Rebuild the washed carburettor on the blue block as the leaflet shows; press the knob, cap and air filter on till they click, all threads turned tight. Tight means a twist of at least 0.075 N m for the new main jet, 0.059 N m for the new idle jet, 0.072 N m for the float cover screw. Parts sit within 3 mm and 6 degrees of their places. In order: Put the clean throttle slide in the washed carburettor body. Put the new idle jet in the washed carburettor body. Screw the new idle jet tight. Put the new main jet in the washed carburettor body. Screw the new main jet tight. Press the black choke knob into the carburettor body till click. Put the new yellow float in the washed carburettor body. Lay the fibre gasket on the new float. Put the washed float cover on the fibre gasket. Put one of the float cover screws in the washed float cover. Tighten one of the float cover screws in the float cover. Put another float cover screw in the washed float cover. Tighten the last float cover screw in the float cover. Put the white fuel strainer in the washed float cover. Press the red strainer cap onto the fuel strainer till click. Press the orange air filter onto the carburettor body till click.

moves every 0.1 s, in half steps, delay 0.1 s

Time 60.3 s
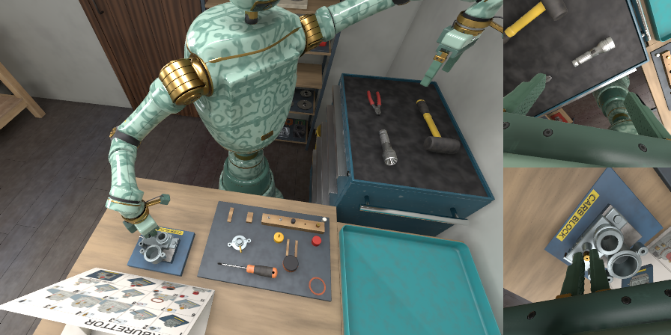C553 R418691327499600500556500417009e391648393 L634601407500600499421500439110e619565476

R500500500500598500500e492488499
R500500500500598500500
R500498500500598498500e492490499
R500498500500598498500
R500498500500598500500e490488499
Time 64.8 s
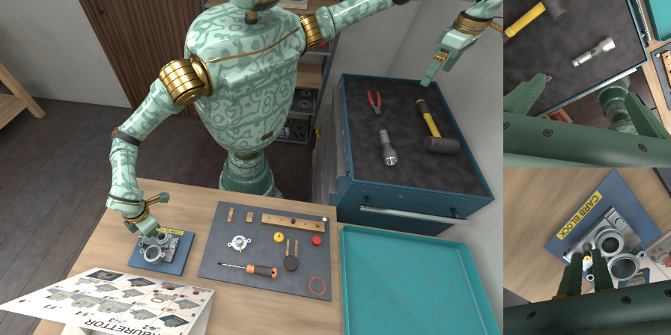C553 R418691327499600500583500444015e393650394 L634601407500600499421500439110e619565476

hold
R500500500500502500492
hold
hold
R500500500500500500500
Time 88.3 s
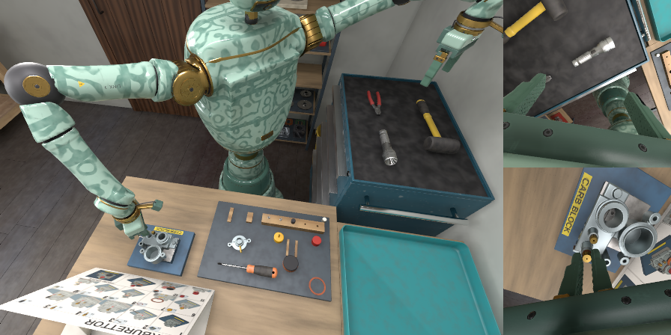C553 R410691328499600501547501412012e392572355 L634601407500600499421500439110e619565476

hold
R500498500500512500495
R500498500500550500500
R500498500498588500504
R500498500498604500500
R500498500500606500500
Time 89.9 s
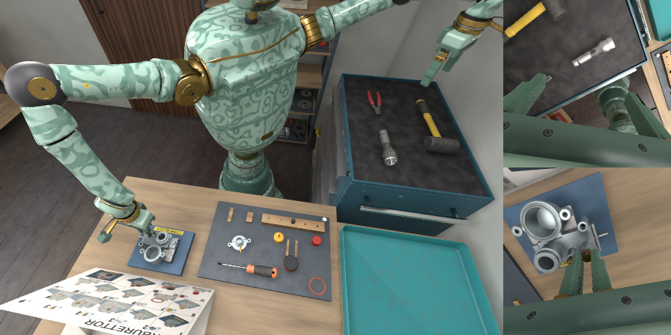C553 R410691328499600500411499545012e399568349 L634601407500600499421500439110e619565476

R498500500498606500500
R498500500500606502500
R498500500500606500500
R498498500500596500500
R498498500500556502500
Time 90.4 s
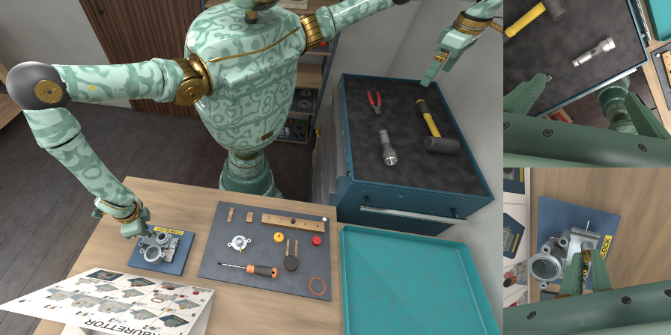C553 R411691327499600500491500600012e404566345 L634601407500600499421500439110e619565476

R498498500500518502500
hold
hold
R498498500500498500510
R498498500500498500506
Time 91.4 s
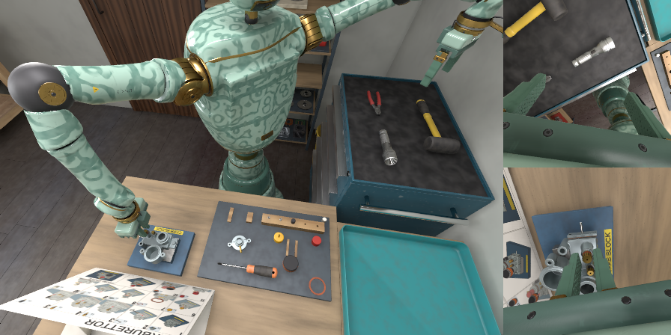C553 R410691328498600501498499600018e404566345 L634601407500600499421500439110e619565476

R500498502500396500500
R500498500500394500500
R500498500500394500500
R500500500500394500500
R500500502502394500500
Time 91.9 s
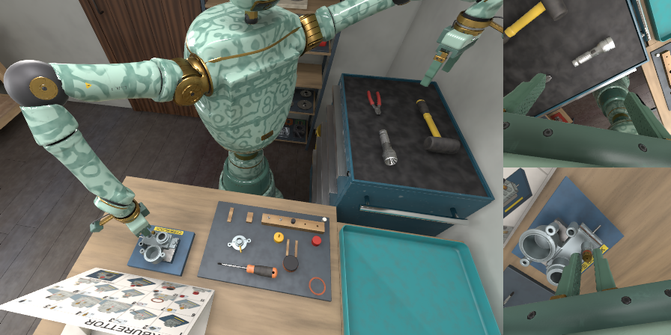C553 R410690328498600500415499553018e398568349 L634601407500600499421500439110e619565476

R500500500502394500500
R500500500500394500500
R500498500500394500500
R500498502500394500500
R500500502500394500500e485508513
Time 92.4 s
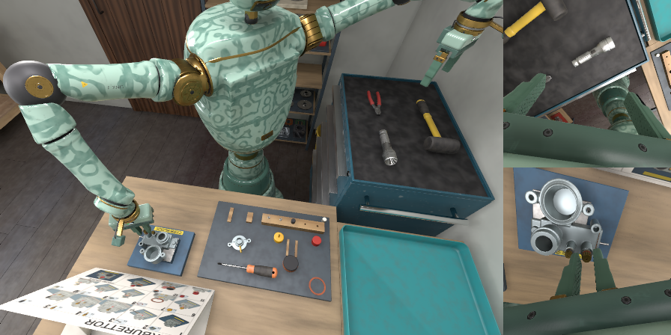C553 R410690327499600500411499455018e395569352 L634601407500600499421500439110e619565476

R500500500500394500500
R498500500500394500500
R500500500502394500500
R500500500500394500500
R500500500500394500500
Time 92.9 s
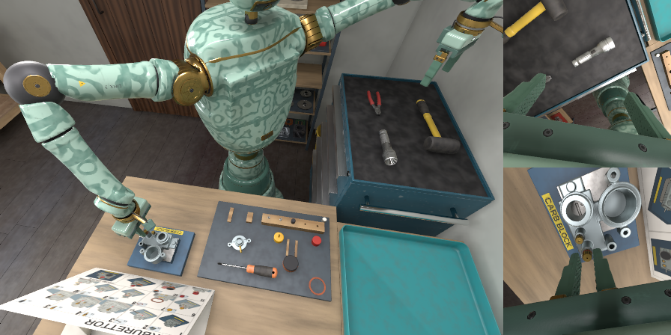C553 R410690327499600501492501400018e393571354 L634601407500600499421500439110e619565476

R500500500500404500500
R500500500500444500500
R500500500500482500500
R500500500
R498500500500500500490
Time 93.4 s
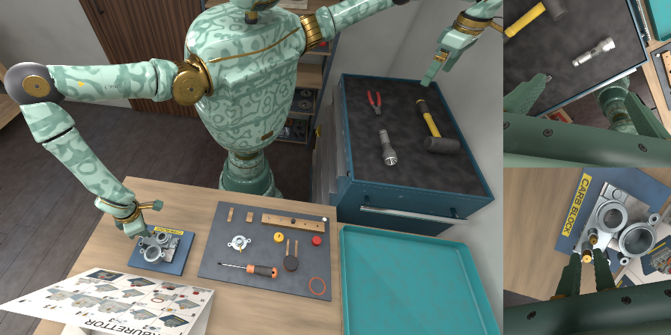C553 R410691327499600501547501412018e392572355 L634601407500600499421500439110e619565476

hold
hold
hold
R500500500500512500496
R500500500500550500500
R500500500498588500500
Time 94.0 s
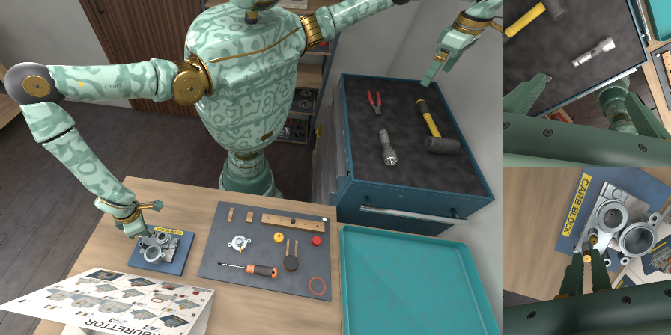C553 R410691328499600501538501408012e392572355 L634601407500600499421500439110e619565476

R500500500500604500500
R500500500500606500500e502500498
R500500500500606500500
R500500500500606500500
R500500500500608500500
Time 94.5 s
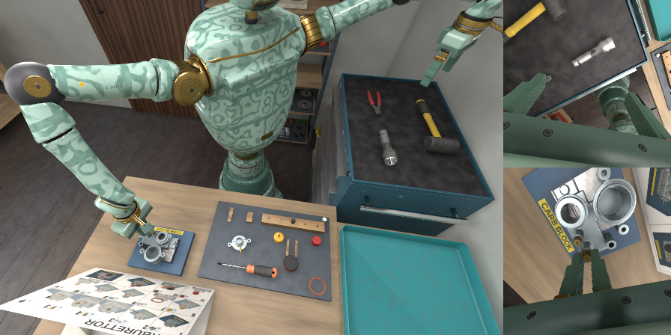C553 R410691328499600500444500417012e394571353 L634601407500600499421500439110e619565476

R500500500500608500500
R500500500500606500500
R500500500500606500500
R500500500500606500500
R500500502500606500500
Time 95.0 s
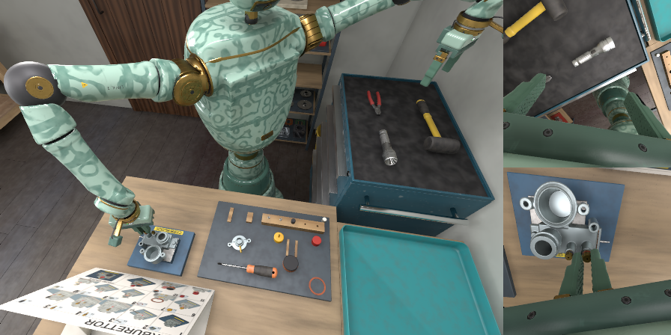C553 R410691327499600501401499516012e396569351 L634601407500600499421500439110e619565476

R500500502500606500500
R500500502500606500500e509496493
R500500502500606502500
R500500502500606502500
R500500500500606500500
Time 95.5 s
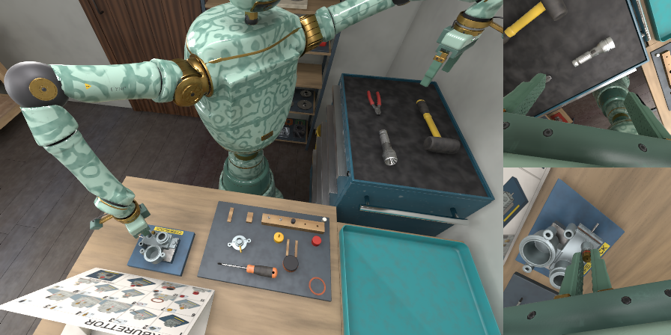C553 R410691327498600500453499588012e400568348 L634601407500600499421500439110e619565476

R500500500500596500500
R500500502500556500500
R500500500500518500500
hold
hold
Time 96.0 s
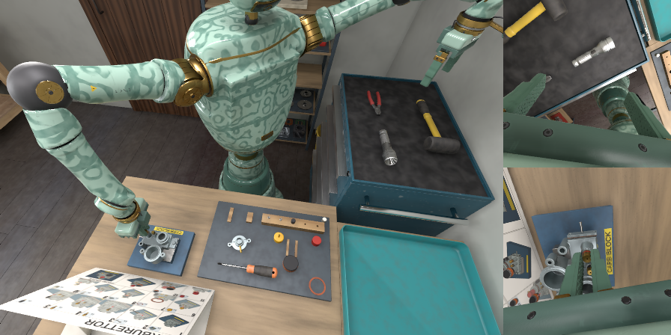C553 R410691327499600500508500600012e403567346 L634601407500600499421500439110e619565476

R500500500500500500510
R500500500500500500506
hold
hold
R498498502500488500500
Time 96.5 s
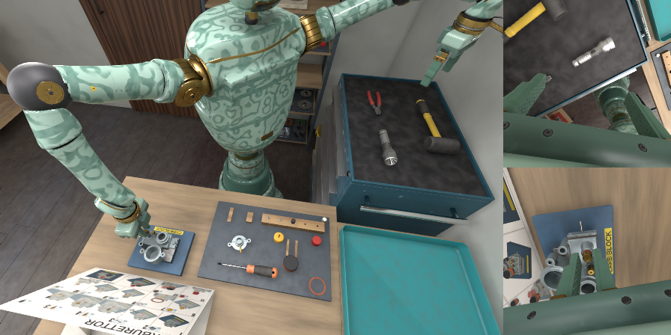C553 R410691327499600500508500600018e403567345 L634601407500600499421500439110e619565476

R498498502500450500500
R500498500500412500500
R500498500500396500500
R500498500500394500500
R500498500500394500500
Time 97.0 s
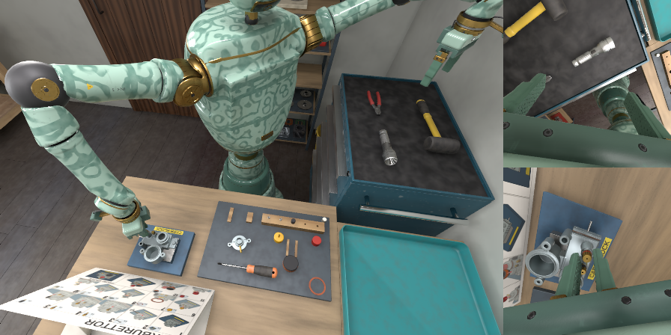C553 R410690327499600500444499583018e399568349 L634601407500600499421500439110e619565476

R500498502502392500500
R500498502502394500500
R500500504500394500500
R500500502500394500500
R500500500502394500500
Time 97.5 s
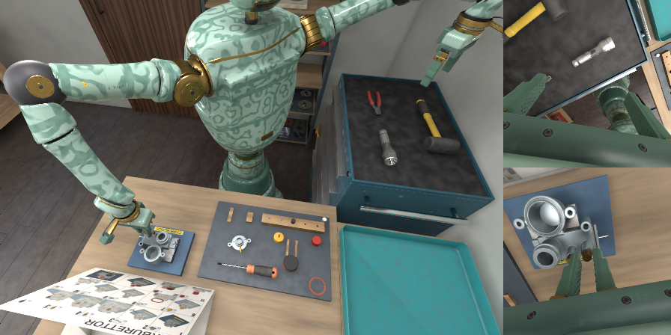C553 R410690328499600500400499495018e396569352 L634601408500600499421500439110e619565476

R500500498500394500500
R498500500500394500500
R498500502500394500500
R500498500500394500500e487508511
R500500500500392500500
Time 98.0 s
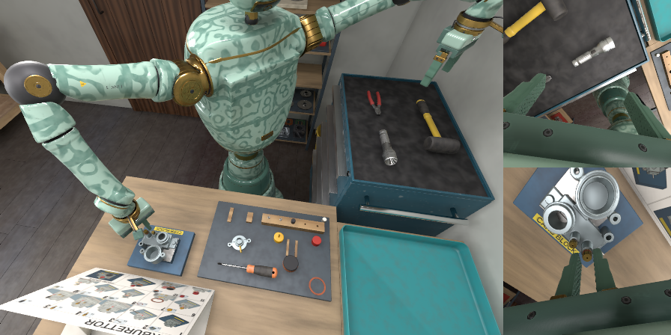C553 R410690328499600500453500412018e393571354 L634601407500600499421500439110e619565476

R500502500500392500500
R498502500500394500500
R500500500500406500500
R500500500500444500500
hold
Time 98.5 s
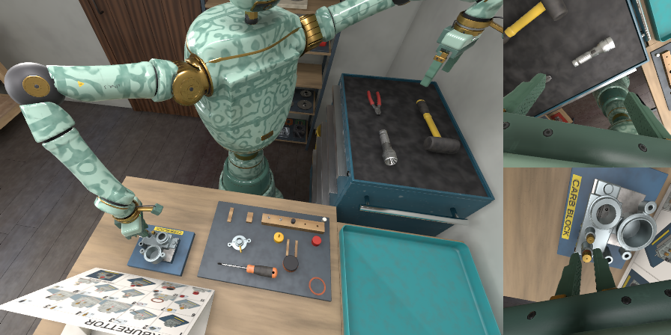C553 R410691328499600500543501410018e391573355 L634601407500600499421500439110e619565476

hold
R500498500500502500491
hold
hold
R500500500500500500495
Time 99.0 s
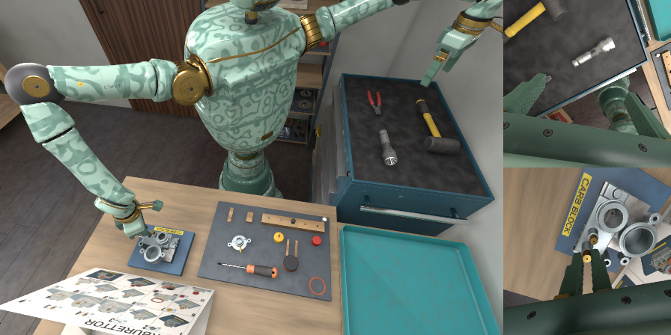C553 R410691328499600501546501411012e391573355 L634601407500600499421500439110e619565476

hold
R500500500500500500504
R500500500500510500500
R500500500500550500500
R500500500500588500500
R500500500500604500500
R500500500500606500500
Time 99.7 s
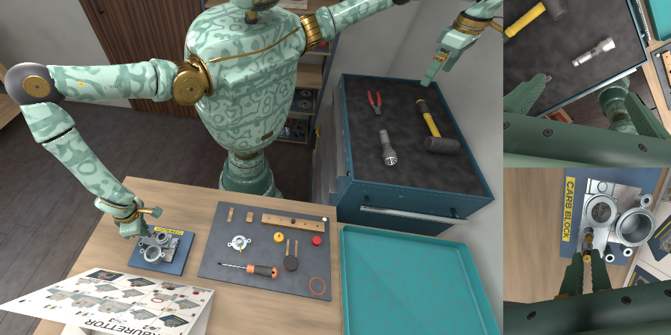C553 R410691328499600501501501400012e392572354 L634601407500600499421500439110e619565476

R500500500500606502500e502498498
R500500500500606502500
R500500500498606500500
R500500500498606500500
R500500500500606500500
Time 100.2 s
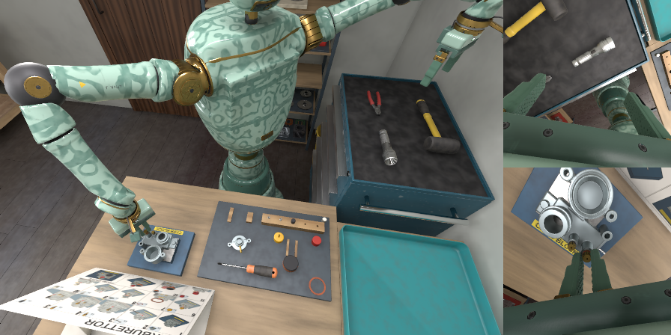C553 R410691328499600500415499447012e394571353 L634601407500600499421500439110e619565476

R500500500500606500500
R500500500500606500500
R500500500500606500500
R500500500498606500500
R500500500498606500500
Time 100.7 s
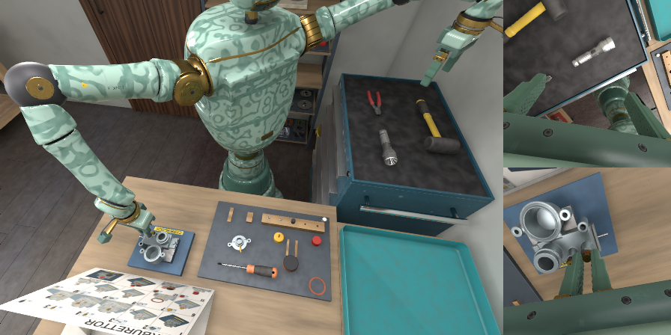C553 R410691327499600500416499554012e397569350 L634601407500600499421500439110e619565476

R500500500500606500500
R500500500500606500500
R498500500500606500500
R498500500500596500500e511496491
R498500500500556500500
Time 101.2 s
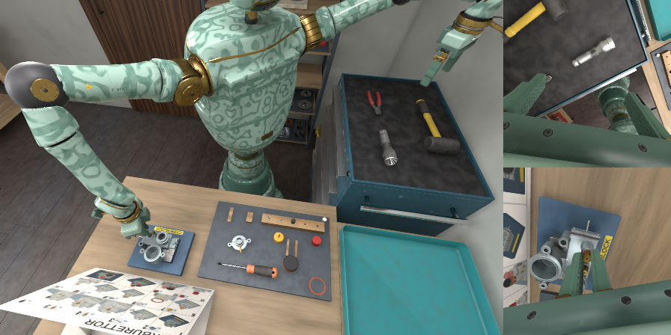C553 R410691327499600500499500600012e401568347 L634601407500600499421500439110e619565476

R498500500500518500500
hold
hold
R498500500500500502510
R498500500500500502506
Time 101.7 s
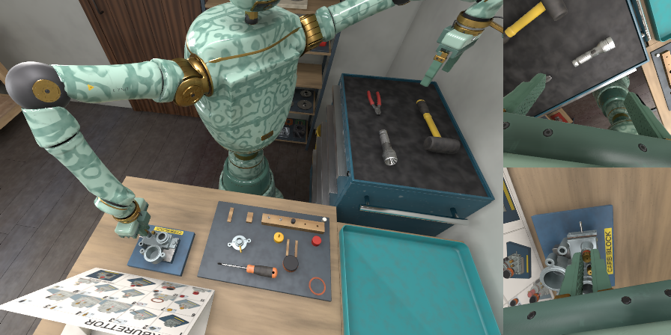C553 R410691327499600500507500600012e401567347 L634601407500600499421500439110e619565476

hold
hold
R500498502500488500500
R502498502500450498500
R500498500500412498500
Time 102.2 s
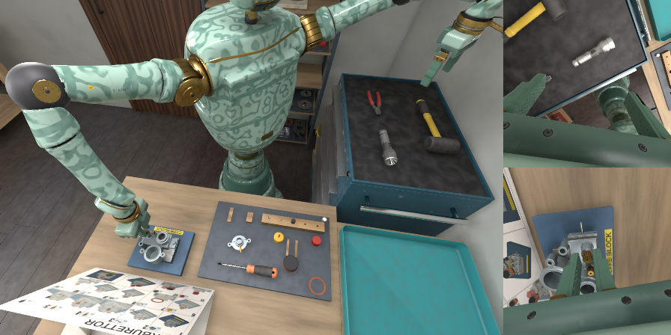C553 R410691327498600500498500600018e400568348 L634601407500600499421500439110e619565476

R500498500500396500500
R500498500500394502500
R500496500500394500500
R500496500502394500500
R500498500502394500500
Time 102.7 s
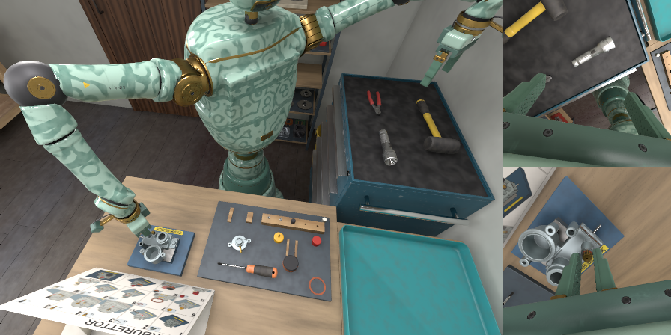C553 R410690327499600500415499553018e397569351 L634601407500600499421500439110e619565476

R500500502500394500500
R500500502500394500500
R500500500500394500500
R500500500500394500500e487508511
R500500500500394500500
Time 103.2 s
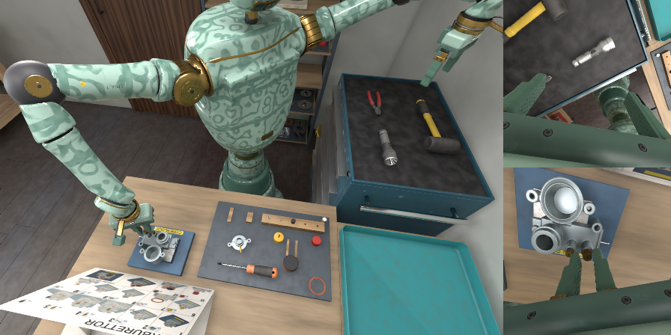C553 R410690328499600500411499455018e394571354 L634601407500600499421500439110e619565476

R500500500500394500500
R500500500500394500500
R500500500500394500500
R500502500500394500500
R498502500500394500500
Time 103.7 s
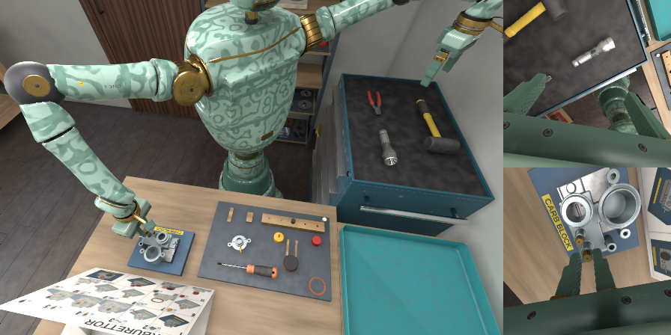C553 R410690327499600500492500400018e392572355 L634601407500600499421500439110e619565476

R498500500500404500500
R500500500500444500500
R500500500500482500500
hold
R500498500500500500491
